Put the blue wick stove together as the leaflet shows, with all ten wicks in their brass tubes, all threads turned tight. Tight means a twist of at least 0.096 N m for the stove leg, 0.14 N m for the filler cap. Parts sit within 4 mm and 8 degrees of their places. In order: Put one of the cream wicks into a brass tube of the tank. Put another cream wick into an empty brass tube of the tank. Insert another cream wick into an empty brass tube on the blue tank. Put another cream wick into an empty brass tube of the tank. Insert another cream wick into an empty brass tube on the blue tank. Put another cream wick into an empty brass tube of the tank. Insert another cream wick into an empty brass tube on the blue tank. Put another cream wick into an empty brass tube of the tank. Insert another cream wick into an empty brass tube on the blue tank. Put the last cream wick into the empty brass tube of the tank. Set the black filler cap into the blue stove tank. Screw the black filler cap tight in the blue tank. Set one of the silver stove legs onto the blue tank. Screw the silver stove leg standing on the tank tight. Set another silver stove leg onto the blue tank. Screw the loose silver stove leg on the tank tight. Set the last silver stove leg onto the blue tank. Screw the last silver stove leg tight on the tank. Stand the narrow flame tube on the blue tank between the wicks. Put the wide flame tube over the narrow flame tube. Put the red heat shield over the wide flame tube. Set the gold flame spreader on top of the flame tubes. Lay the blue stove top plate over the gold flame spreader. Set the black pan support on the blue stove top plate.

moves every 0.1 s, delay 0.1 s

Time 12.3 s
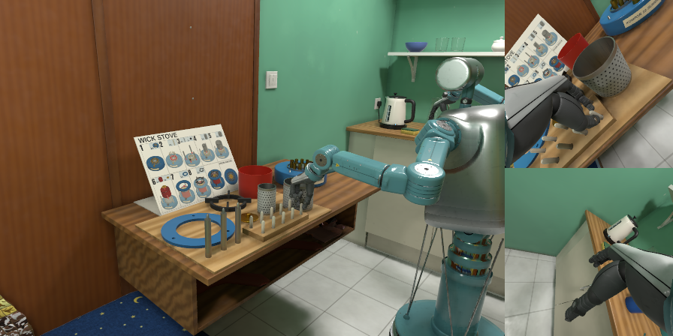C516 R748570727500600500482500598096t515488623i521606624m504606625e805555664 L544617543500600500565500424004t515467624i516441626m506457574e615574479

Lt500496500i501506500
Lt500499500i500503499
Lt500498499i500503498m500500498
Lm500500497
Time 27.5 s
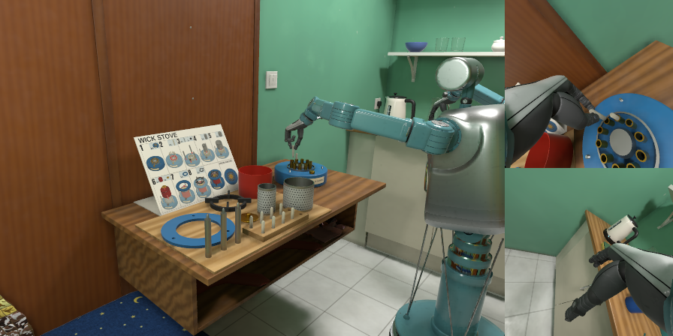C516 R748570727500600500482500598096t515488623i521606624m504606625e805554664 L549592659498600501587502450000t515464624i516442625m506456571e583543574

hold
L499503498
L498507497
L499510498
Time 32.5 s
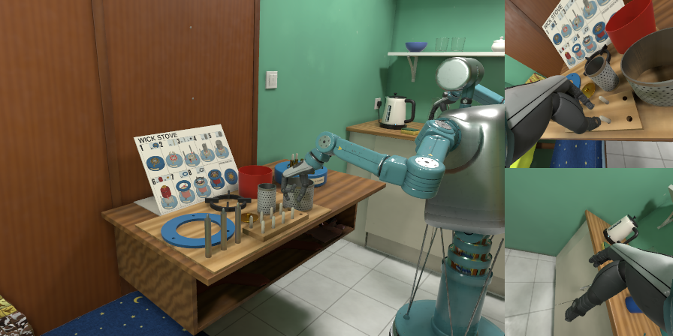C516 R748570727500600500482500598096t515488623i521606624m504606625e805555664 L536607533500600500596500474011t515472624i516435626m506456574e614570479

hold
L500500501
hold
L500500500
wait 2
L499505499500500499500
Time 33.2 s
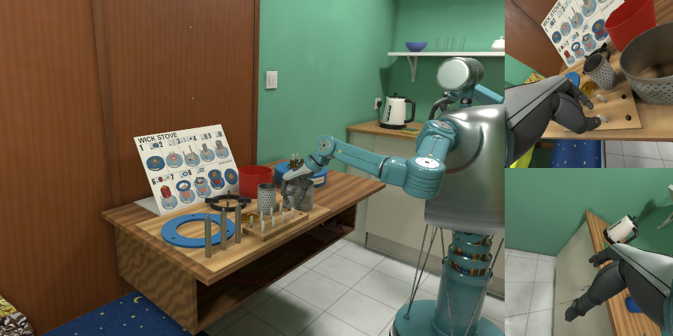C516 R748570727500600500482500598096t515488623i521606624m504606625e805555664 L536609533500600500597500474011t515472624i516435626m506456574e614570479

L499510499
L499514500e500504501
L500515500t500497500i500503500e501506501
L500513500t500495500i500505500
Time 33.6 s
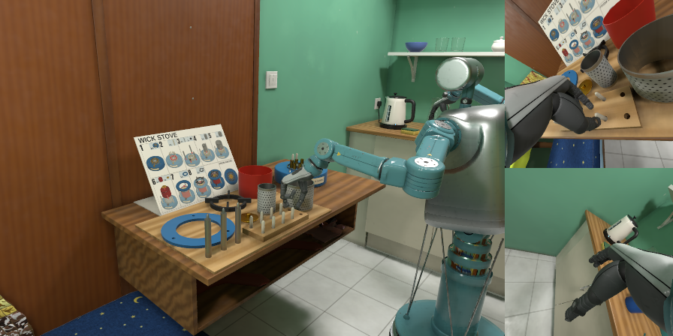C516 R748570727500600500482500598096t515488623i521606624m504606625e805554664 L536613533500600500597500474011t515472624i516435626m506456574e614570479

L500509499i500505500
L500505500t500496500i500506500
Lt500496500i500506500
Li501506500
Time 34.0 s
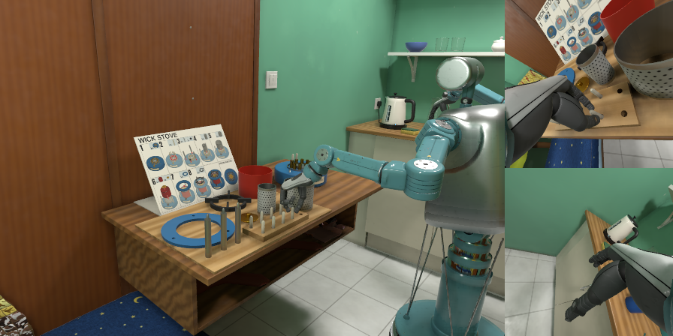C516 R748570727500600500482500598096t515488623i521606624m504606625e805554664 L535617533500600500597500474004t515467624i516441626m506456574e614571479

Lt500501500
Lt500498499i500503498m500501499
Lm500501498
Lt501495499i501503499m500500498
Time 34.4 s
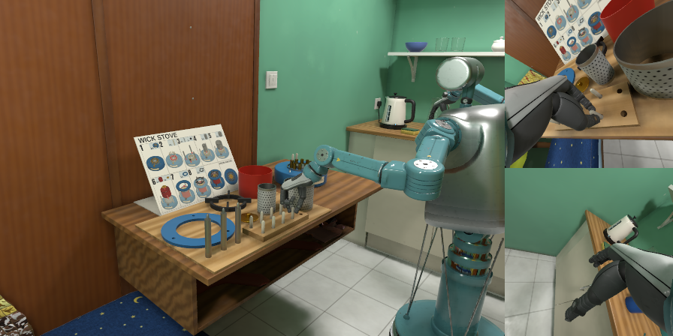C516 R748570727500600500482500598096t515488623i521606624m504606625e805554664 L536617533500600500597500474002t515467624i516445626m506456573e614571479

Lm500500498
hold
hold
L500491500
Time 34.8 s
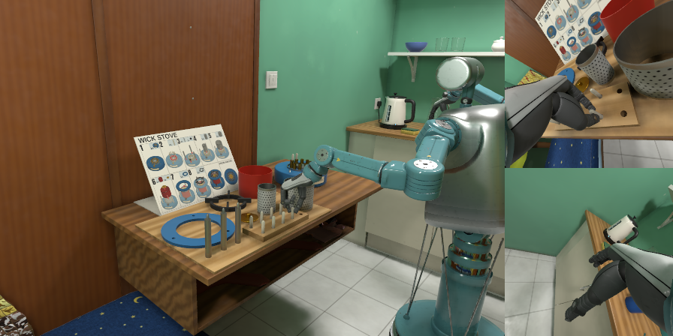C516 R748570727500600500482500598096t515488623i521606624m504606625e805554664 L536617533500600500597500474000t515465624i517444626m506457571e614571479

L500481500
L501471503500502500500
L502463507500504500500
L504460518500506500500e487495507
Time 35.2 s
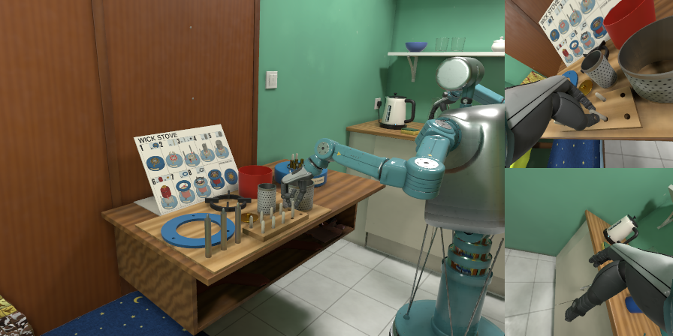C516 R748570727500600500482500598096t515488623i521606624m504606625e805554664 L536610534500600500596500473000t515465624i517444626m506457571e614570479

L506462530500507500500e481494511
L507467540500508500500
L508472545500507500500
L509476548500506500500
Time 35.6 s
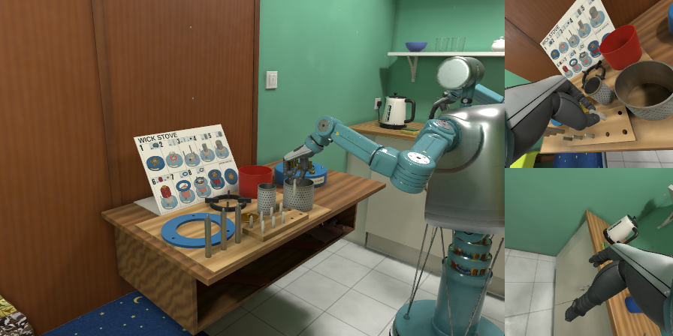C516 R748570727500600500482500598096t515488623i521606624m504606625e805554664 L538594545500600500593500464000t515465624i517444626m506457571e606566483

L510479550500506500500
L510481551500506500500
L510483551500505500500
L510485552500505500500
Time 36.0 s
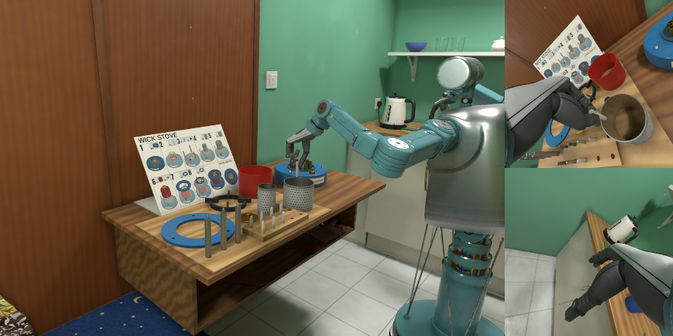C516 R748570727500600500482500598096t515488623i521606624m504606625e805554664 L542584566500600500590500455000t515465624i517444626m506457571e595559493

L510487552501505500500
L510489553501505500500
L511490553501505501500
L511491553500505501500
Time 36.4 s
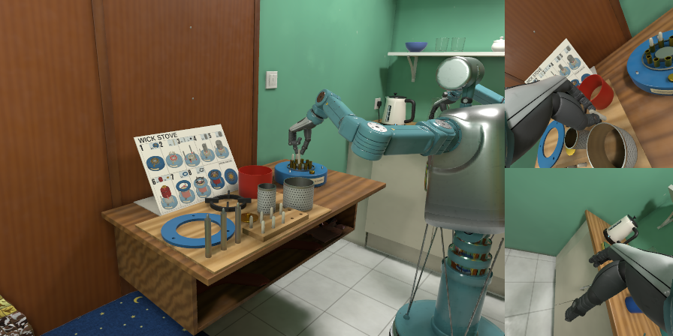C516 R748570727500600500482500598096t515488623i521606624m504606625e805554664 L546579588500600500586500449000t515465624i517444626m506457571e585550507

Re499500500 L510492553500505500500e487481542
L510494553501505500500e490481543
L510495553501505500500
L511496554501505501500
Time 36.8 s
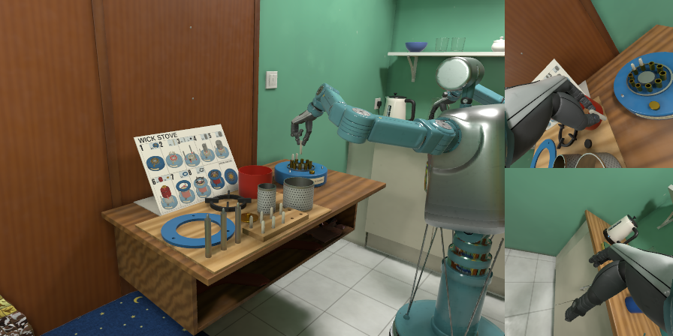C516 R748570727500600500482500598096t515488623i521606624m504606625e805554664 L551575611500600500582500443000t515465624i517444626m506457571e579543525

L511498554501505501500
L511501554501505500500
L510504553500506500500
L510508553500507501500e506496548
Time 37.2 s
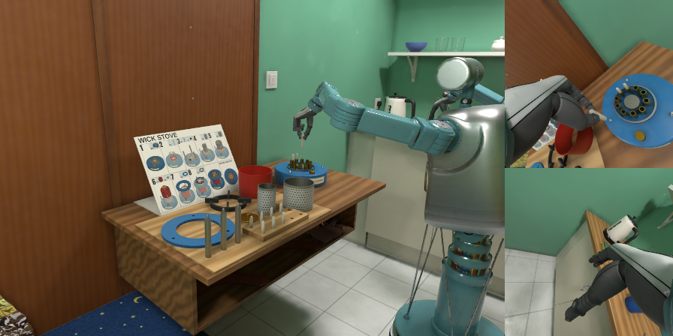C516 R748570727500600500482500598096t515488623i521606624m504606625e805554664 L556574634500600501578501437000t515465624i517444626m506457571e577538546

L510511552501507501500e508500546
L509517547501507500500e509504540
L508524540501508500500
L505527526501508501500
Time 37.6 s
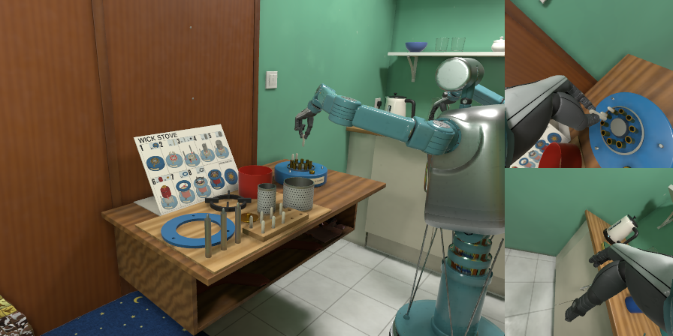C516 R748570727500600500482500598096t515488623i521606624m504606625e805554664 L560579656500600500571501430000t515465624i517444626m506457571e581538565

L502528513501506501500
L500522505
L500515501
L501507500
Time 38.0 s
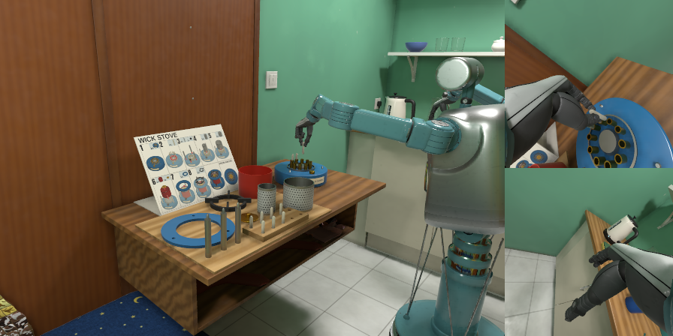C516 R748570727500600500482500598096t515488623i521606624m504606625e805554664 L561590664499600501565502424000t515465624i517444626m506457571e582544571

hold
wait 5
L499500500
hold
hold
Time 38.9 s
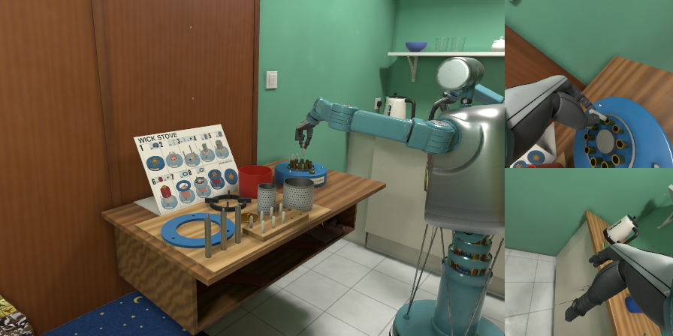C516 R748570727500600500482500598096t515488623i521606624m504606625e805554664 L561592664499600501565502424000t515465624i517444626m506457571e581545571

hold
L498503499
L497507498
L497510499
L499511500
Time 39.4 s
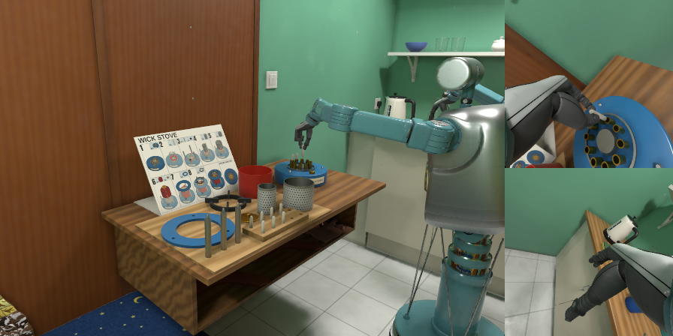C516 R748570727500600500482500598096t515488623i521606624m504606625e805554664 L561594663499600501565502424000t515465624i517444626m506457571e581546571

L500515500
L501518499t501497499i500503499
L500517499t500499500i500501500
L500513500t500501500i500499500
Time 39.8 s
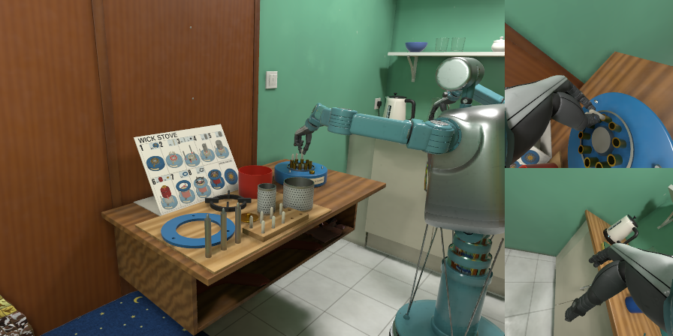C516 R748570727500600500482500598096t515488623i521606624m504606625e805554664 L560600663499600501565502424000t516465624i517444626m506457571e581548571

L500507500t500502500i500499500
Lt500502500i500498500
Lt500503500i500497500
Lt500503500i499495500m500500501
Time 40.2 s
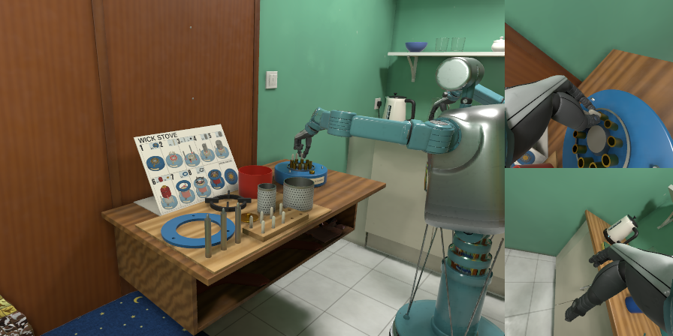C516 R748570727500600500482500598096t515488623i521606624m504606625e805554664 L560603663499600502565502424003t515467624i516442626m506457571e580550571

Lt500501500m500500502
Li499497499m500500502
Lm500500502
hold
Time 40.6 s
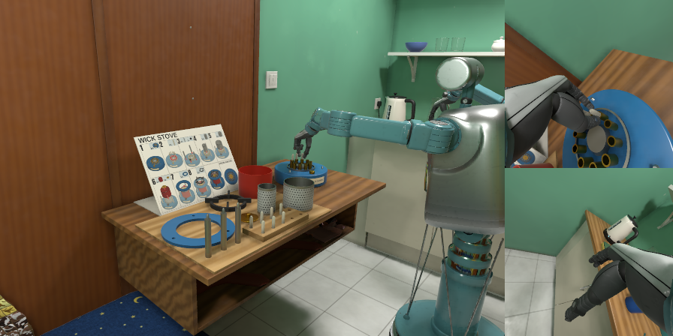C516 R748570727500600500482500598096t515488623i521606624m504606625e805554664 L560603663499600501565502424007t515469624i516438626m506457573e580550571

hold
L500492500
L500483500t500503500i500497500e501489500
L499475497500497500500
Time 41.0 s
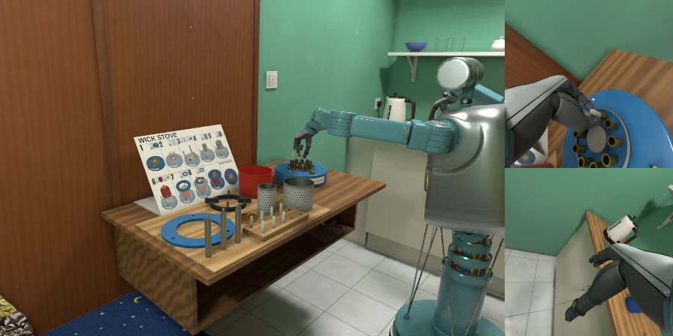C516 R748570727500600500482500598096t515488623i521606624m504606625e805554664 L560602663499600501565502424007t515469624i515438625m506457574e580550571

L498473491500493500500t500502500
L494476477500490500500
L489481463500488500500
L486487453499487500500
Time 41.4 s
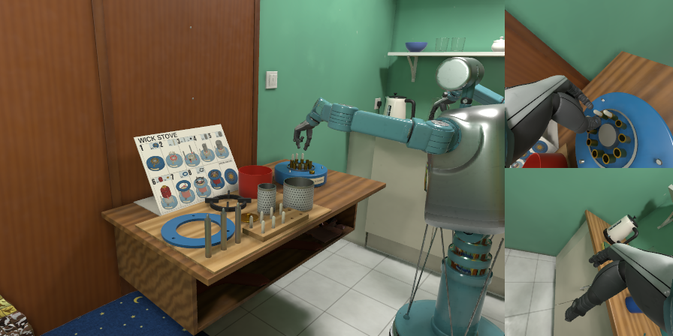C516 R748570727500600500482500598096t515488623i521606624m504606625e805554664 L559592659498600502571502430011t515472624i516435625m506457574e580544567

L486490449499489499500e493493458
L486493448499490499500
L486495447500491500500
L485496447500492500500
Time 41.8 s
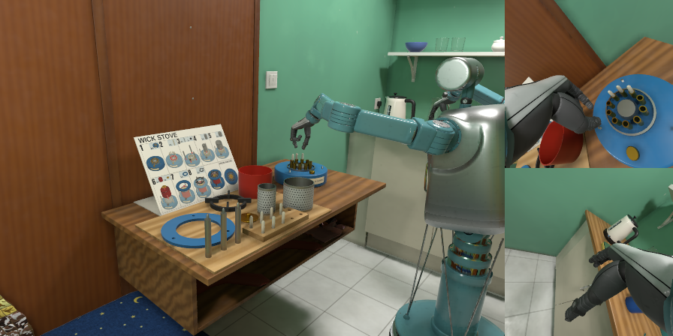C516 R748570727500600500482500598096t515488623i521606624m504606625e805554664 L553587638499600501582502443011t515472624i516435625m506457574e577542549

L485497448499492499500
L485499448499492499500
L486499448499493500500
L485500447499493500500
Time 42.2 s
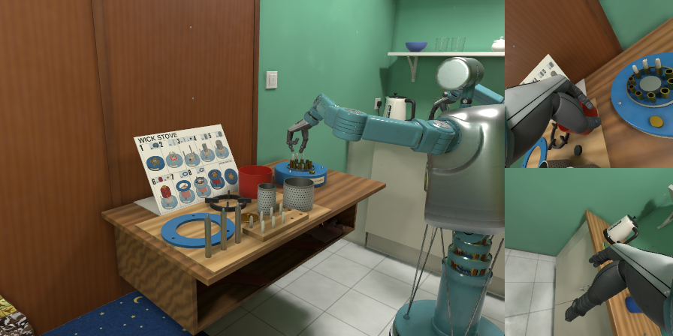C516 R748570727500600500482500598096t515488623i521606624m504606625e805554664 L547586615499600501588501453011t515472624i516435625m506457574e577545530

L485501448500493500500
L485503448500492500500
L486504448499492499500
L486505448499492499500
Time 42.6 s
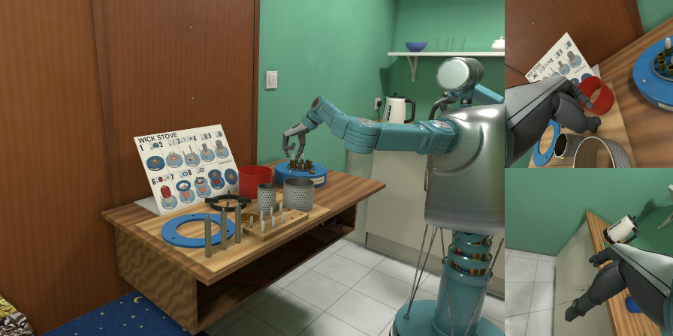C516 R748570727500600500482500598096t515488623i521606624m504606625e805554664 L541586593499600501593502463011t515472624i516435625m506457574e582550513

L486507448499492500500
L485509448500492500500
L485511449500492500500
Re501500500 L486514450500491500500e519514477
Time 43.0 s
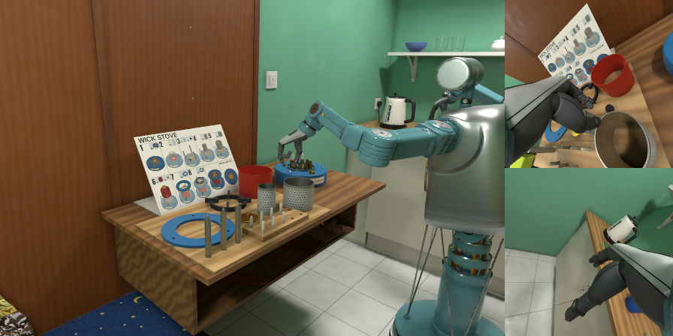C516 R748570727500600500482500598096t515488623i521606624m504606625e805554664 L535589570499600500597501474011t515472624i516435625m506457574e590556499

L486518451499490500500e519515481
L487522455500489500500
L489527462500489500500
L493529473499489500500
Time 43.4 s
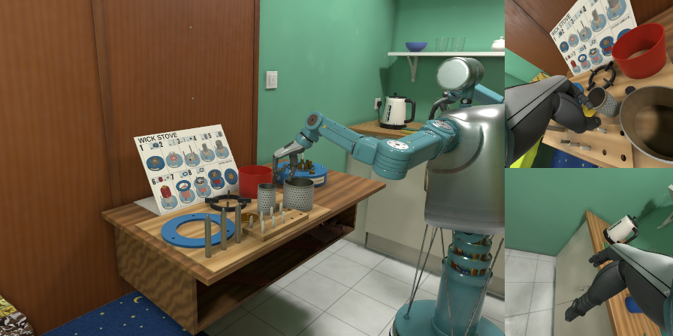C516 R748570727500600500482500598096t515488623i521606624m504606625e805554664 L529596550499600500599501488011t515472624i516435625m506457574e598561490

L496527485499491500500
L498521494500494500500
L500515498
L500507500
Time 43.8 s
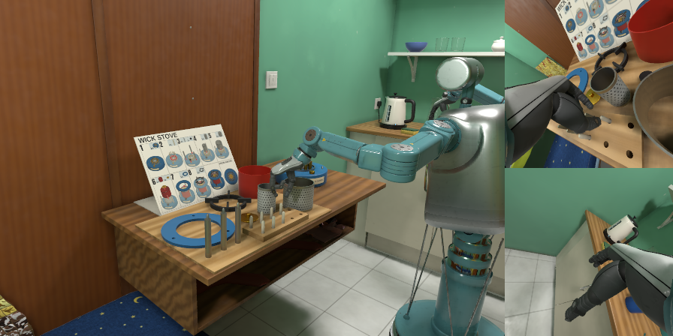C516 R748570727500600500482500598096t515488623i521606624m504606625e805554664 L526607542500600500600500501011t515472624i516435625m506457574e601562487

hold
hold
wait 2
L500505500
L500511500
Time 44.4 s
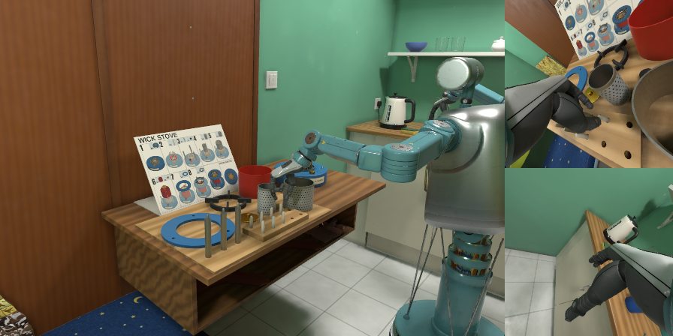C516 R748570727500600500482500598096t515488623i521606624m504606625e805554664 L526609542500600500600500502011t515472624i516435625m506457574e601562487

L500515500500500499500
L500515500t500497500i500501500
L500512500t500494500i500503500
L500509500i500503500
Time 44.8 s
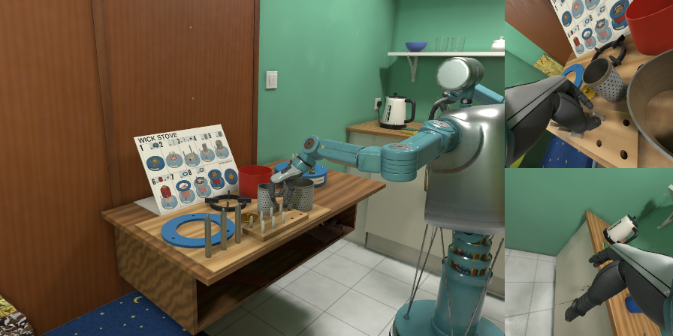C516 R748570727500600500482500598096t515488623i521606624m504606625e805554664 L526615542501600500600499502011t515471624i516435625m506457574e600562488

Lt500495500i500504500
Lt500496500i500504500
L500500500t500496500i500504500
Lt500496500i500504500
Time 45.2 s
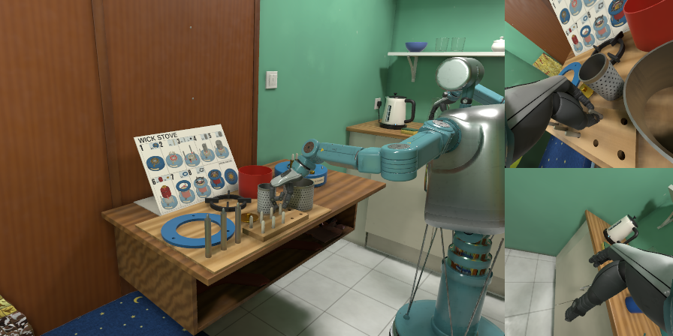C516 R748570727500600500482500598096t515488623i521606624m504606625e805554664 L526617542501600500600499502002t515465624i516439625m506457574e600562488

Lt500499500i500501500
Lt500498499i500502499m500500499
Lm500500498
Lt500496499i500503499m500500497
